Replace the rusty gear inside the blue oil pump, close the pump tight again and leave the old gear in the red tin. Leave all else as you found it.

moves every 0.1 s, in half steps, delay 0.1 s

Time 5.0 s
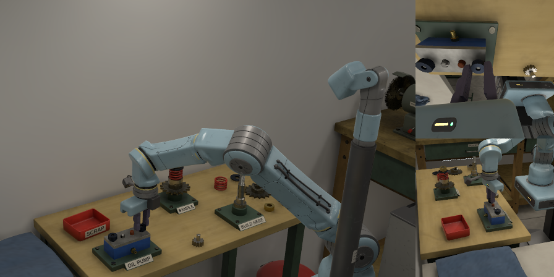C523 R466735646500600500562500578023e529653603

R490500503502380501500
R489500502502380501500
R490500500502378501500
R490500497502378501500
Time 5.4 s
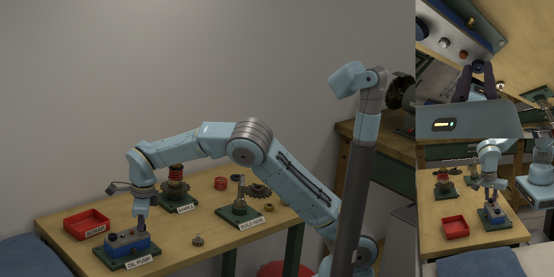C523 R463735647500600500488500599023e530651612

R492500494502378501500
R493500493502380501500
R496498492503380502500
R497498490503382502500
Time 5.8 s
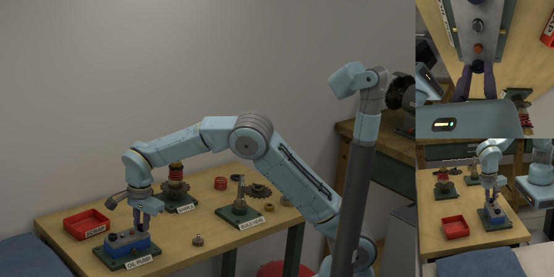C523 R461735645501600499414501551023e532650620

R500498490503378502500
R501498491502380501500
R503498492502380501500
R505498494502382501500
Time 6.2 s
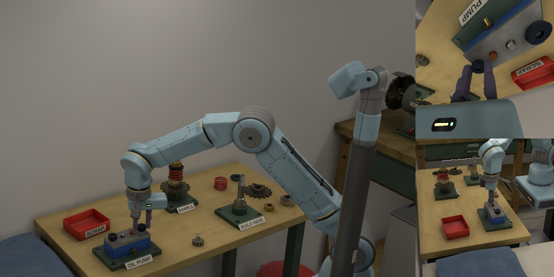C523 R461735643501600500406501465023e534648626

R506498495502382501500
R508498496502386504500
R508498499502386504500
R507498500502386501500
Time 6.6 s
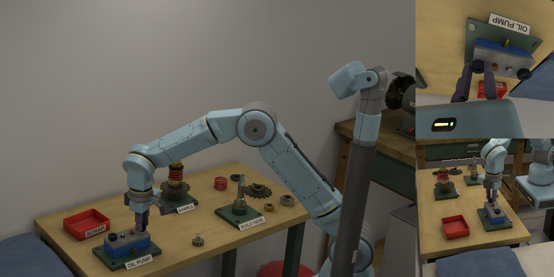C523 R463735641501600500467500406023e536647632

R508498503502386501500
R508498503502386501500
R505498506500388503500
R505498506500392503500
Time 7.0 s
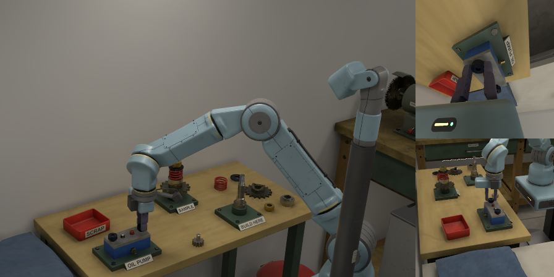C523 R466735642501600500550499413023e539647639

R504498508500390503500
R501498508502392501500
R499498509500392503500
R499498509500396503500
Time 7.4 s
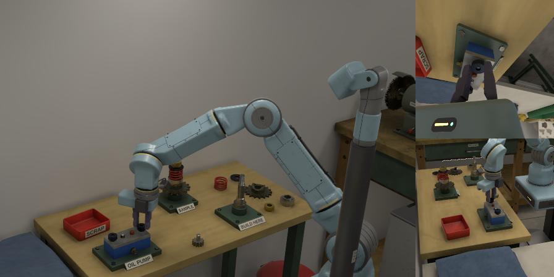C523 R467735644501600500597499478023e540648647

R497498508500396503500
R495496506500396503500
R494496505500396503514
R496496505499428502500
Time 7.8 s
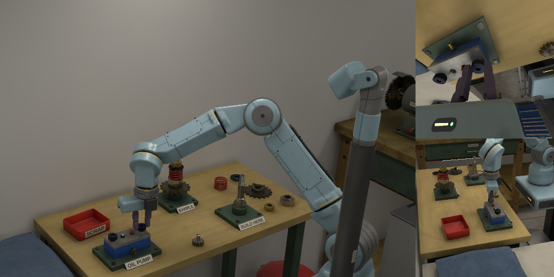C523 R466735646501600500585499553023e541651653

R499498502499470502500
R504500501500524500500
R512502497500572500500
R515500493500598500500
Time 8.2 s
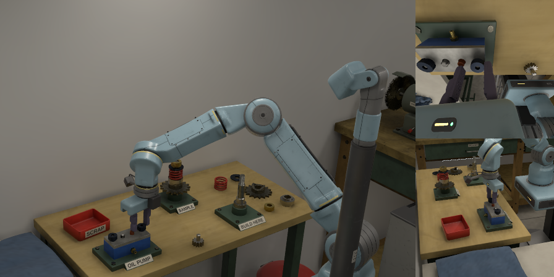C523 R466735646500600500570500572037e541651655

R508500489497604500500
R501500486497604500500
R498500486500602500500
R497500483500604500500
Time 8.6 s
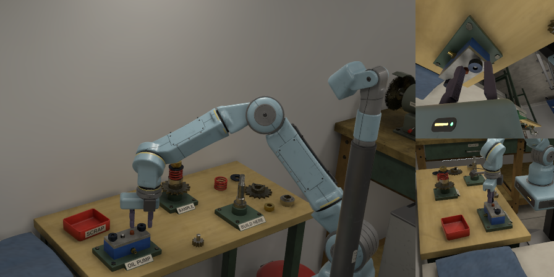C523 R468735644500600500600500505037e542648649

R496500485498606499500
R492500487498606499500
R488500489500610500500
R485500489500612500500
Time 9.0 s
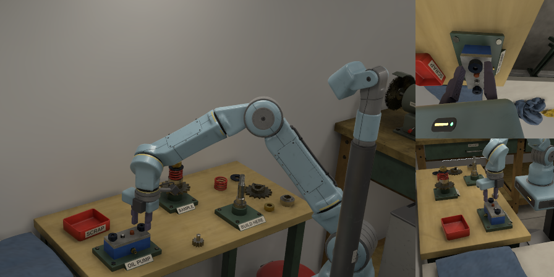C523 R467735641500600500574500432037e540646641

R485500494497614500500
R484500498497614500500
R483500503498616499500
R484502505498618499500
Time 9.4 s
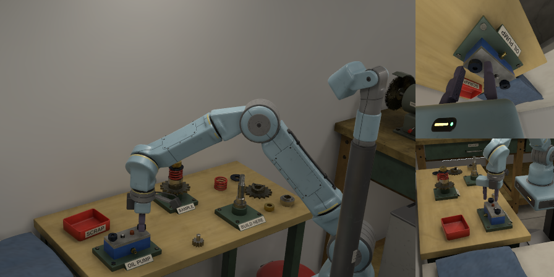C523 R464735640499600500498500400037e537646634

R484502508498616499500
R487500511498618499500
R489500515498618499500
R494500515498620499500
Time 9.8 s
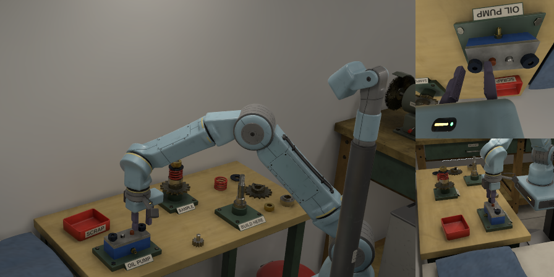C523 R461735641500600500421500438037e534648628

R497500518498618499500
R500500517500618500500
R504502518500618500500
R509502514498620499500
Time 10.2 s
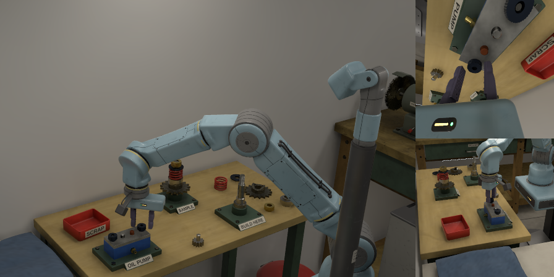C523 R460735645500600500403500523037e531650622

R512500514498618499500
R515500511498620499500
R515502506498618499500
R518502503498620499500
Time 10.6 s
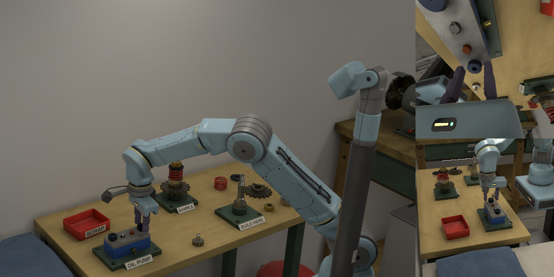C523 R462735648500600500457500590037e530651615

R517500497500616500500
R513500492500620500500
R508502489500594500463
R503500492500550500500
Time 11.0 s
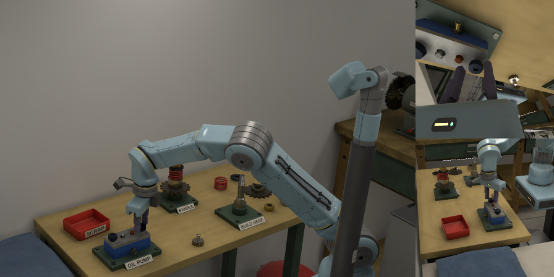C523 R465735647500600500544500590037e529652606

R500500497500512500500
hold
R500502500500500500500
hold
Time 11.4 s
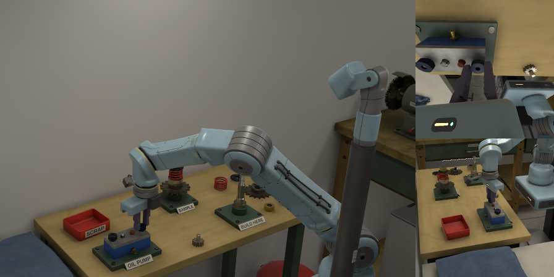C523 R466735646500600500563500578024e529653603

hold
hold
hold
R496502502500450500500
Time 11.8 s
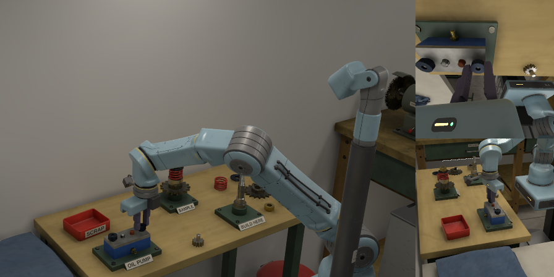C523 R466735646500600500563500578023e529653603

R492500504500400500500
R489500502502382501500
R488500499502380501500
R490500497502380501500
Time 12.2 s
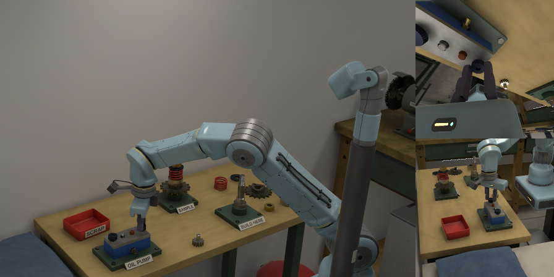C523 R464735647500600500498500600023e530651609

R491500496502380501500
R490500493502380501500
R491498491503382500500
R495498489502380501500
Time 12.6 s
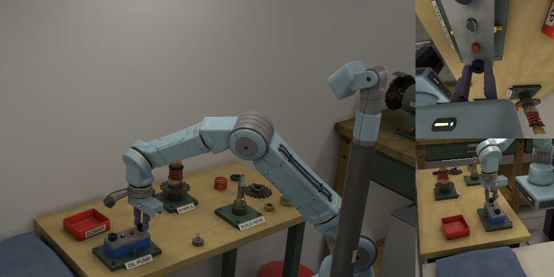C523 R462735645500600500421500561023e531650617

R498498489502378501500
R500498490502380501500
R501498488502380501500
R504498491502382501500
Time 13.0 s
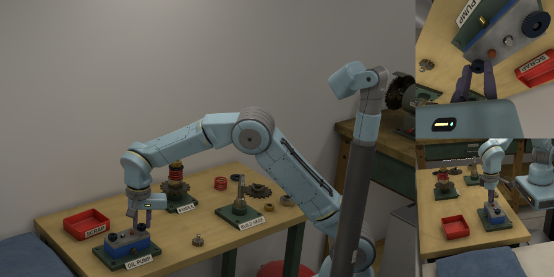C523 R461735643501600500403501476023e533649624

R506498492502380501500
R507498493502380501500
R509498494502384501500
R510498497502388501500
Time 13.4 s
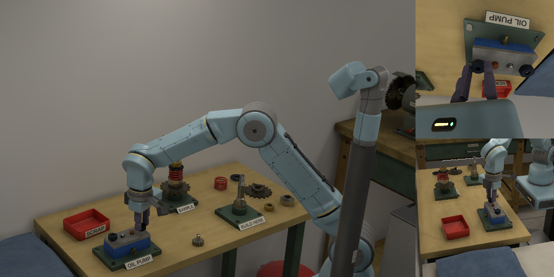C523 R463735641501600500457500410023e536647630

R508498499502384501500
R509498501502386501500
R508498503502386501500
R506498505500388503500
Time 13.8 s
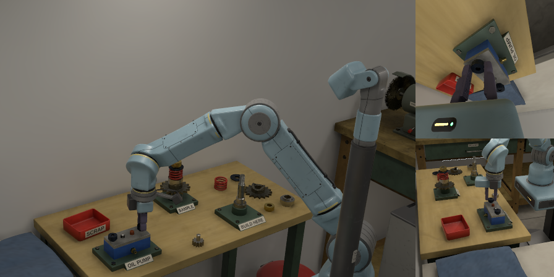C523 R465735641501600500541500409023e538647637

R505498506500392503500
R504498508502390501500
R501498508502390501500
R500498507500390503500
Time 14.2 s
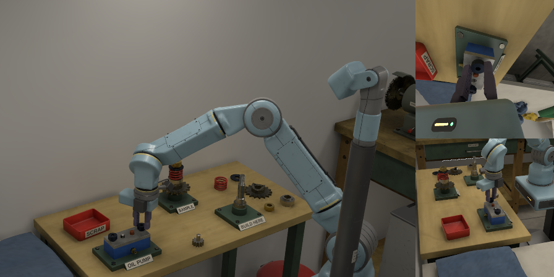C523 R467735643501600500595499468023e540647644

R497496508500396503500
R497496508500396503500
R495496506499396502500
R494496505500398500514
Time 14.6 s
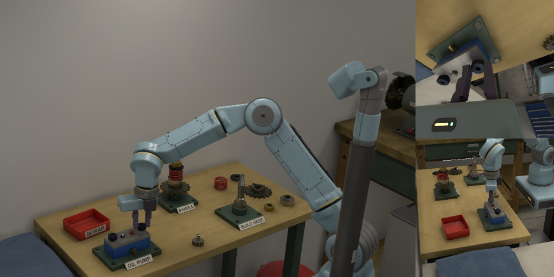C523 R467735645500600500590500544023e541650651

R495496504500426500500
R499498502499472502500
R504500498499524502500
R512502497497574500500
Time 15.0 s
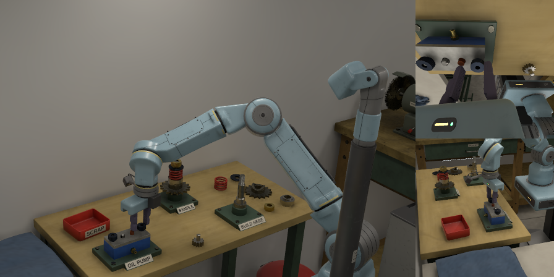C523 R466734646500600500565500576037e541652655

R515502493498600499500
R510502490498606499500
R502500484500604500500
R499500484500602500500
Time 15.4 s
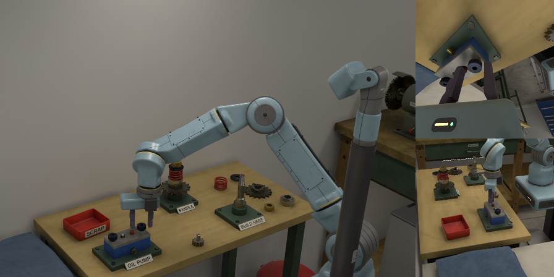C523 R468735644500600500599500515037e542648650

R497500483498604499500e496492472
R493500485497606500500e493496473
R491500489500608500500e491496469
R488498489500610500500
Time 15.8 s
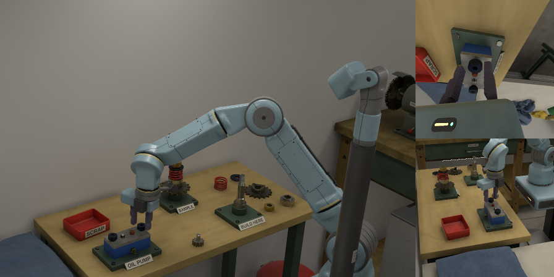C523 R467735641500600500580500441037e541646644

R487500491498614499500
R485500494498612499500
R482502497498614499500
R484500501500612500500
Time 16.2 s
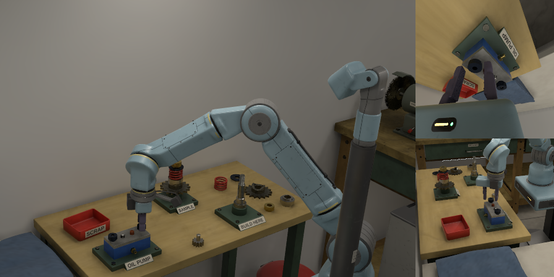C523 R464734640500600500508500400037e538646636

R485500507500616500500
R484500508498620499500
R486502512498620499500
R489500515500618500500
